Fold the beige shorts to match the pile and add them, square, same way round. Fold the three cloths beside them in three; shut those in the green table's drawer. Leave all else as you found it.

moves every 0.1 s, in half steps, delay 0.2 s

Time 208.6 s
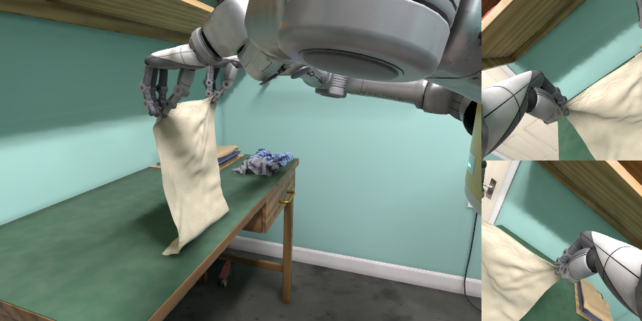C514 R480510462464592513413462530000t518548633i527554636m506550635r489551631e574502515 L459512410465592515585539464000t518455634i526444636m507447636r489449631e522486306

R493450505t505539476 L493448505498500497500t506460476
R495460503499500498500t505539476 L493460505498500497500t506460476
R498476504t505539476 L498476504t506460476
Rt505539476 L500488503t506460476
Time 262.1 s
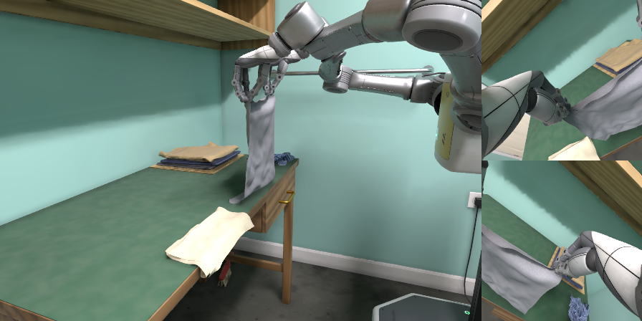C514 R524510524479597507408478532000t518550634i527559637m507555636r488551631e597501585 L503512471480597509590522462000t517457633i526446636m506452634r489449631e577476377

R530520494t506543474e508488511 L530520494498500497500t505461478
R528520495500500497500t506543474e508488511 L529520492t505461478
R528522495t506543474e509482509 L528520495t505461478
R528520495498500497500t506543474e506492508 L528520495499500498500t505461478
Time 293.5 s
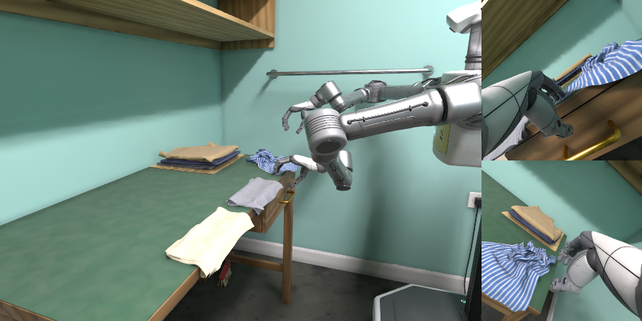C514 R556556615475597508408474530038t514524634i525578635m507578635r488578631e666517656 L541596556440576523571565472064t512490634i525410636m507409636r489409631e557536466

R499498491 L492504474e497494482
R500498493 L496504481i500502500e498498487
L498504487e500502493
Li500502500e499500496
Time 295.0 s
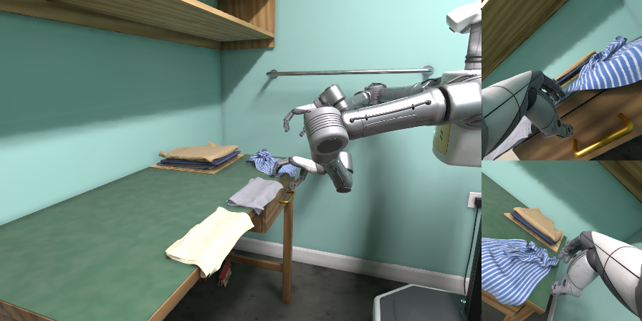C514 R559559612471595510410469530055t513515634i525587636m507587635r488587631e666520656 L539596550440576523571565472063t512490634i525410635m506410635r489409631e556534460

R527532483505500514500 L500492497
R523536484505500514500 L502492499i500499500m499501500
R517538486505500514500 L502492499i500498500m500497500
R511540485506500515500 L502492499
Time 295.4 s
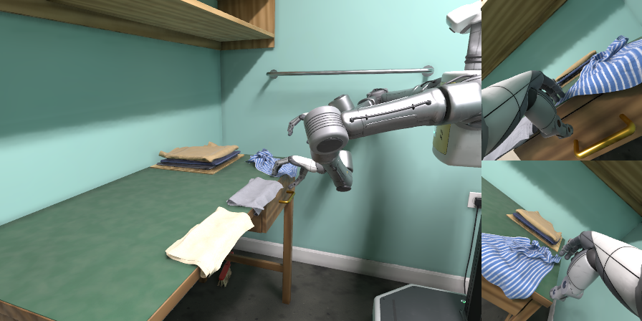C514 R564565609462592512413460529074t511506634i525596636m507596635r488597631e671527656 L539595550440577523571564472061t512490634i525411636m506413635r489409631e555534460

R507542485506502515500 L500492500501502502500m501497500
R504542485506502515500 L498494501m501498500
R501542487506500515500e502550486 L497494502500502500500
R501542487506500515500e501548484 L495494503502502499500
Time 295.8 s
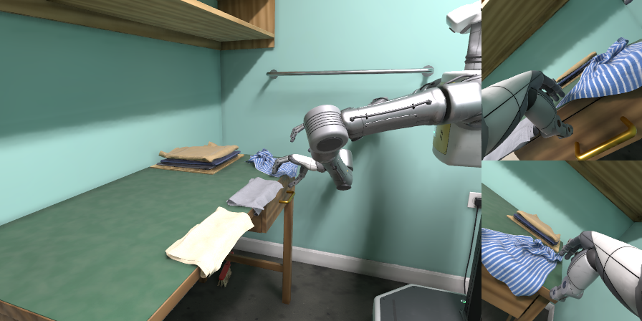C514 R566574607452586516418450528074t511506634i525596636m507596635r488597631e673538655 L539594551440576523571564471064t512489634i525409636m506410635r489409631e555533460

R501542487505502514500 L495494503502504499500
R500542486505502514500 L495496503
R498542487504500512500 L497496502500502500500
R498542490502500510500 L497498502
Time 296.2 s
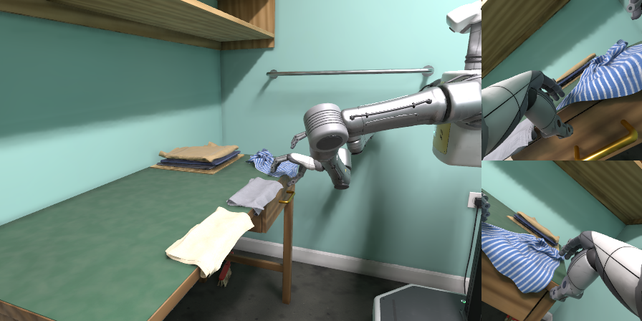C514 R566582605444580520424440526074t511506634i525596636m507596635r488597631e674548652 L538593552441577525571564470064t512489634i525409636m507409635r489409631e555532460

R496540491e495530486 L498502504
R493538493 L498506504
R494534495 L498510501e501502509
R498532497 L500512497
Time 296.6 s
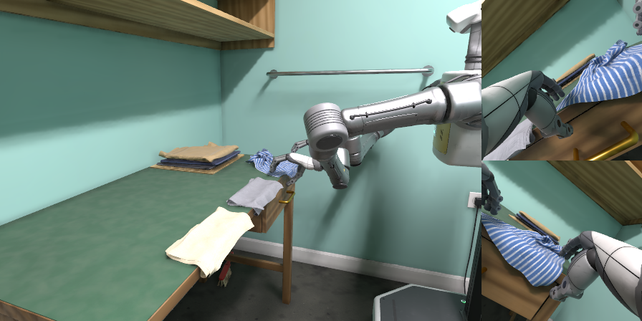C514 R564591603439576521428436526074t511506634i525596636m507596635r488597631e675557649 L537594553441577525571564470064t512489634i525409636m507409635r489409631e555532460

R500524497 L503512498
R502518499 L502512499
R502508499 L502508499
R502504499
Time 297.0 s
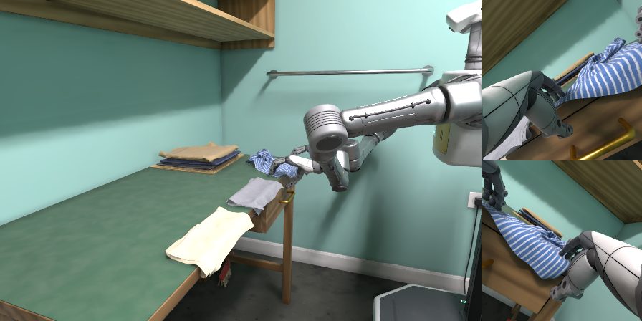C514 R564597603439577521428436526074t511506634i525596635m507596635r488597631e675561647 L537596553441577525571564470064t512489634i525409635m507409635r489409631e555533461

L499504498m500501501
Li500502500
Ri500498500
R497502500m499498500 L500502497i501503500m500502500
R494502502i500497500m499497500 L505502497
R491502504 L508502494m499503500
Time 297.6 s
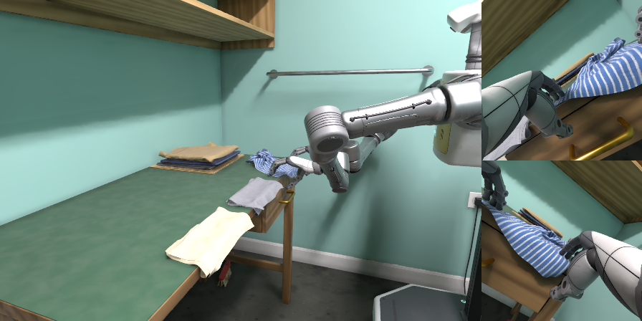C514 R564598602439576521428435525076t511506634i525598635m507598635r488597631e675562646 L537597553440576525570565470065t512489634i525408635m507408635r489409631e556534461

R487502506 L513502494i500503500
R485502506i500498501 L516502491
R483502507 L518502490i499504500m500505500
R483504507 L516502488e500500500
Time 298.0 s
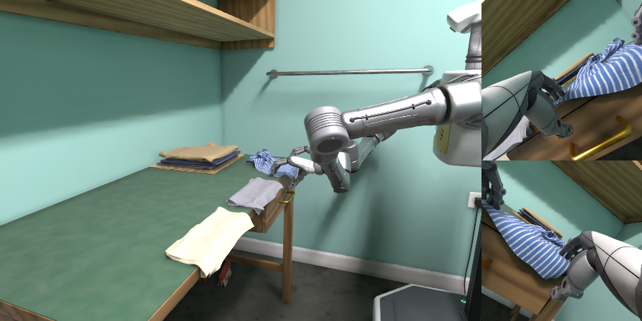C514 R562597603438576521428435525075t511506634i525597635m506597635r488597631e674562646 L538597553441576525570565470066t512489634i526408635m506407636r489409631e556534461

R483504507m501499501 L515502490m500506500
R486504508e486494500 L516502491
R486504508i500497500e486492500 L514502492i500504500m500506499
R487504506m500498500 L513502494
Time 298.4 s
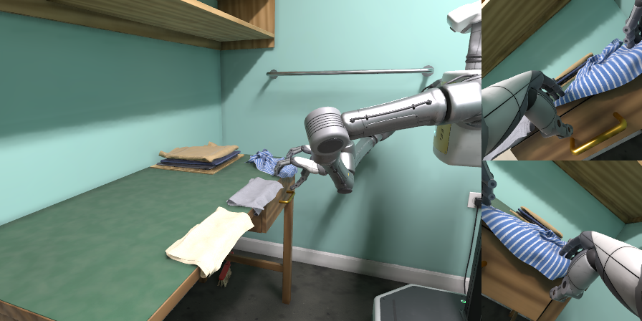C514 R559597605438576521428435525075t511506634i525597636m506596635r488597631e673561646 L541597551441576525570565470066t512489634i525408635m506407636r489409631e556534460

R491504504 L510504493m500507499
R494504502 L508504494
hold
Ri499499500 Li499504500
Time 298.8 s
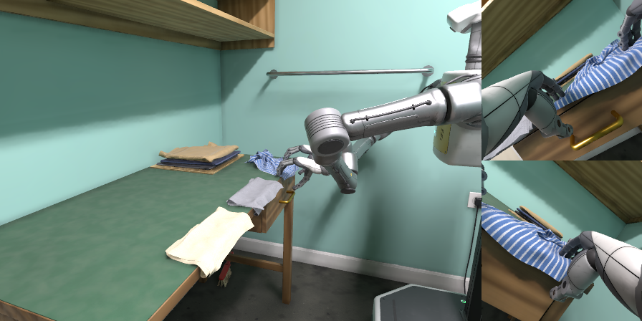C514 R557597606438576521429435525074t511506634i525596635m507596635r488597631e671560646 L544597550441576526570565470065t512489634i525409635m506408635r489409631e556535460

Lm500507499
hold
Rm499500500
Ri500499500
Lm501507499
R497504502
R494502502m500499501 Lm501508499
R492502503
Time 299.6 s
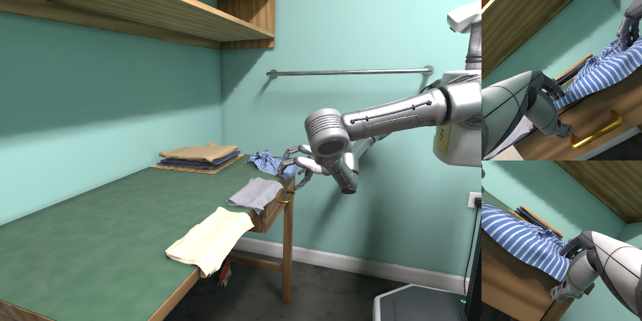C514 R556597606438576521428435525075t511506634i524596635m506597635r488597631e671560646 L544596550440576525570565470064t512489634i525409635m507408635r489409631e556535460

R492504503
R491504504
R492504503m501499500 Lm500507499
Li500503500
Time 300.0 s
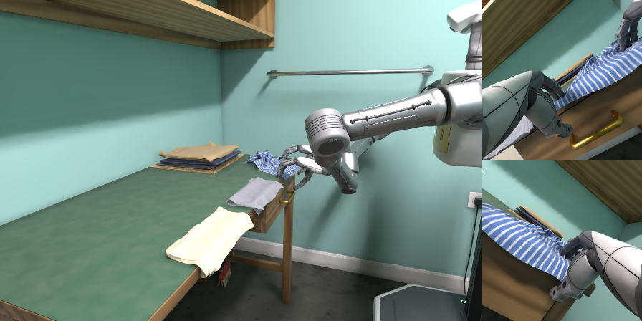C514 R555597606438576521428435525075t511506634i525596635m506597636r488597631e670560646 L544596550440576525570565470064t512489634i525409635m507409635r489409631e556535460

R498502501
R498502501i500499501m500498500
hold
Lm499507500
hold
R499498498501500502500 L500498497500502503500
R502492496503500505500i501498500 L500494497503500508500
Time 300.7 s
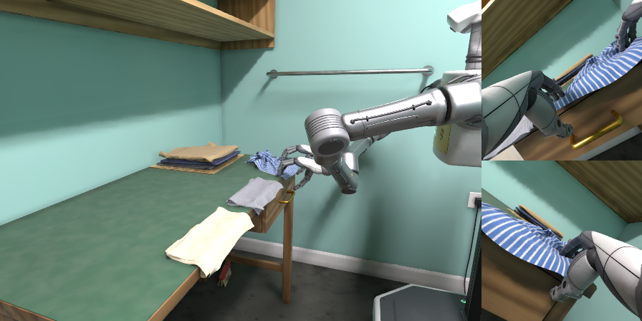C514 R554597607438576521428435525075t511506634i525597636m507597635r488597631e670560646 L544596550440576525570565470064t512489634i525409635m507409635r489409631e556535460

R507486493505500511500 L499490498506500513500i500502500
R512480489507500517500 L497488500507500517500i500499500
R517482486507500520500i500501500m500501500e508516494 L493488500509500520500i500497500m500498500e504508512
R516486484507500520500e507516493 L491492501508500519500m500495500
